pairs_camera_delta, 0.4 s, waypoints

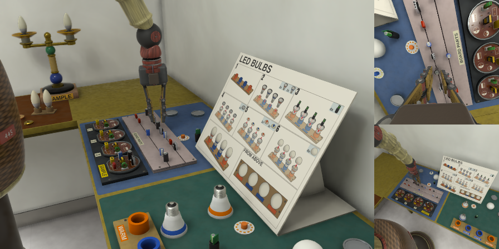R -105 -31 1236, 6 92 39, -99 11 -10, 23. Base. Camera 1286, -6 -92 -39

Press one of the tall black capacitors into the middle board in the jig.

position x=-1 y=+5 z=+2 | base forward=+0 left=+0 turn_left=+0.0
